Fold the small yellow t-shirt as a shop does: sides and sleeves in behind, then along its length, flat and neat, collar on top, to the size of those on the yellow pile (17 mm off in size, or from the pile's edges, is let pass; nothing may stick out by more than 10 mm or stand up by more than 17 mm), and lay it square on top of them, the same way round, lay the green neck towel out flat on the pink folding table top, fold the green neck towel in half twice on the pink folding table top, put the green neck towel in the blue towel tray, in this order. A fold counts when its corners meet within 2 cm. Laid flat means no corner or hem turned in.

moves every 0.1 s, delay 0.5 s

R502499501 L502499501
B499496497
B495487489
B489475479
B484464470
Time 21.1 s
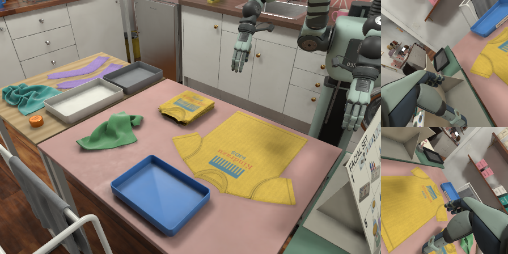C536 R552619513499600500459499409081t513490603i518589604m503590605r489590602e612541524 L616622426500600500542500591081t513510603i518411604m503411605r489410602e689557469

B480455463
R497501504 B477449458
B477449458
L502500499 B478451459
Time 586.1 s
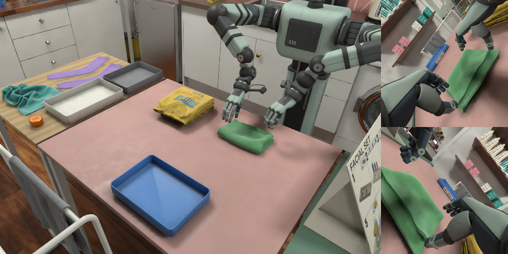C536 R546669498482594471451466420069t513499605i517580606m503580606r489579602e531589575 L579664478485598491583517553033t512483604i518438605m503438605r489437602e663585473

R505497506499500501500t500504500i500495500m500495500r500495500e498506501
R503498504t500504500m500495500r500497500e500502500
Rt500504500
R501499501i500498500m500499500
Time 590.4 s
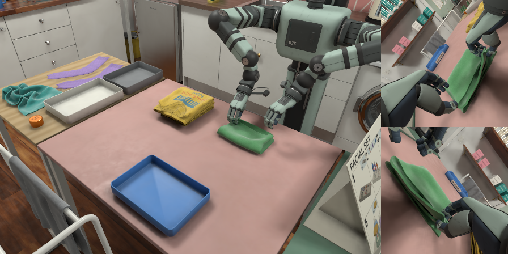C536 R550677500489598483446480419007t514534602i517552604m503554604r489552602e532594571 L579664477485598491583517553033t512483604i518438605m503438605r489437602e663585474

R501499501497500503500t500506498r500499500
R501500501497500502500
R501500501497500501500t500507498
hold
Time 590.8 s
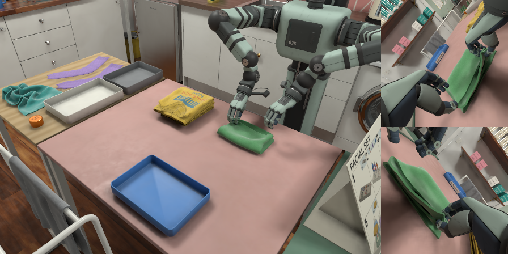C536 R549677500486597479446475419004t514534602i518551604m503551604r489549602e532595571 L579664478485598491583517553033t512483604i518438605m503438605r489437602e663585474

hold
Ri500493498r500499500
Rm501497499
hold
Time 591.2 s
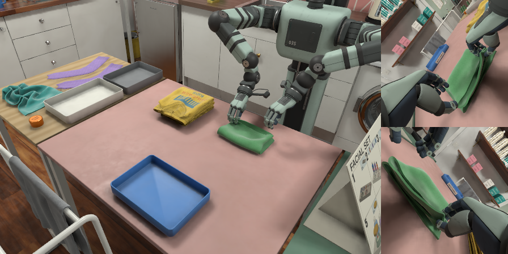C536 R549677500483595475447470421004t514534602i518551604m503551604r489548602e532595571 L579664477485598491583517553033t512483604i518438605m503438605r489437602e663585474

hold
R501499501502500499500
R502499502504500498500i499493498m500497499
R502499502505500497500t499503499i499495499m500498500r500502500
R501499502505500496500t499496501i500499500m500501500r500505500
R501498502506500496500t498490502i500504501m500504501r500508500
R501498501507500496500t498490501i500504500r500507500
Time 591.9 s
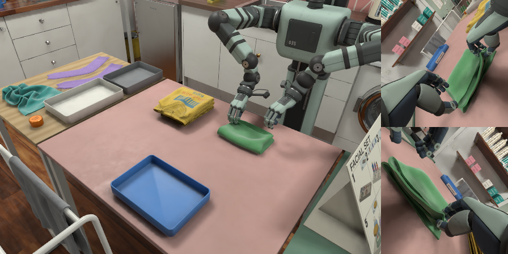C536 R549677500484595475447470421004t514535602i518551605m504551604r489547602e532595571 L579664478485598491583517553033t512483604i518438605m503438605r489437602e663585474

R500498501508500495500t499491501i500504500
R500498500509500494500t500496501
R499497499510500493500t500499500i500501500
R499497499510500493500t500501500
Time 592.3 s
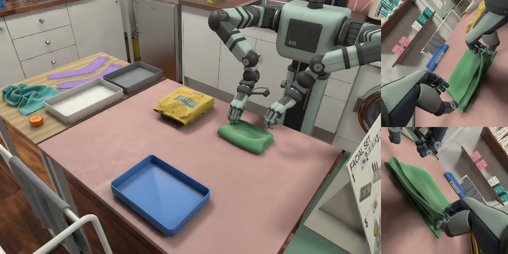C536 R550677500489598483446480419009t514530604i518552605m504552605r489551602e532594571 L579664477485598491583517553033t512483604i518438605m503438605r489437602e663585474

R500497500507500496500
hold
hold
hold
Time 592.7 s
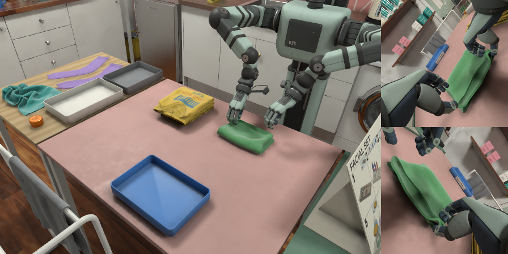C536 R550676500498600497445496417020t513523605i518555605m504554605r489555602e533591570 L579664478485598491583517553033t512483604i518438605m503438605r489437602e663585474

R500501501497500501500t500503500i500499500m500499500r500497500
R500501500495500503500t501508498i500496499m500497499r500494500e497508502
R500501500494500504500t501513496i500493498m500496498
R501501501495500503500t501513496i500492498m500495499r500495500
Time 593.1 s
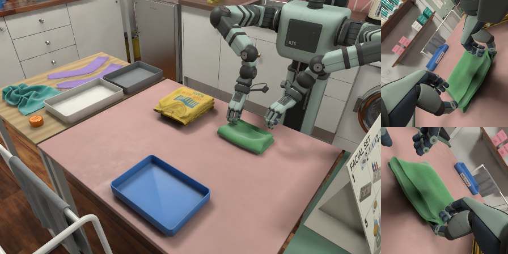C536 R550675500501600503445503417019t513524604i518555605m504555606r489555602e534590570 L579664477485598491583517553033t512483604i518438605m503438605r489437602e663585474

R501500501496500503500m500497499
R500500501496500503500
R500500501497500502500t501507498i500495499m500497499r500499500
R500499501497500502500r500499500
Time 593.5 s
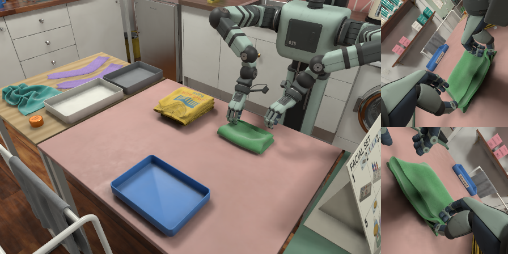C536 R550676500498600497445496417009t513530603i518552604m504552605r489551602e533592570 L579664478485598491583517553033t512483604i518438605m503438605r489437602e663585474

hold
R501500500498500501500i499494498m500496499r500498500
Rt500508497
hold
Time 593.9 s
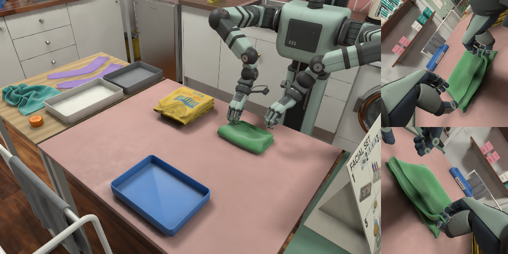C536 R549676500494599492445490417004t513534602i518550604m504551604r489548602e533593571 L579664477485598491583517553033t512483604i518438605m503438605r489437602e663585474

hold
hold
hold
R500497501498500501500i500493498
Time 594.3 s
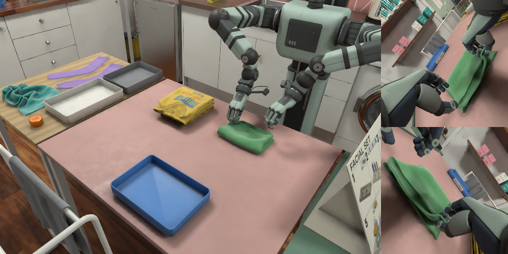C536 R549676499492599489445486418004t513534602i518550605m504550605r489547602e533593571 L579664478485598491583517553033t512483604i518438605m503438605r489437602e663585474

R499494501496500503500
R498492500495500503500
R498492499494500503500m500496499
R498492499494500504500
R497492499494500505500r500499500
R497492499494500504500
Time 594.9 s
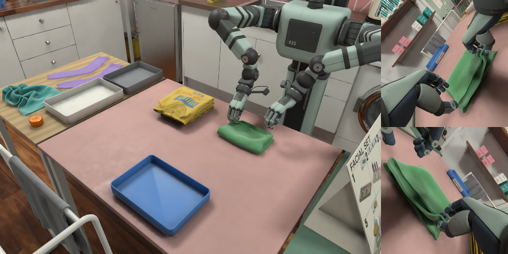C536 R549675499490599486445483418003t513534602i518550605m504550605r489546602e532593571 L579664477485598491583517553033t512483604i518438605m503438605r489437602e663585474

R497493498494500504500t501509497
R496494499494500504500
R497496499495500503500m500496498
R498497500
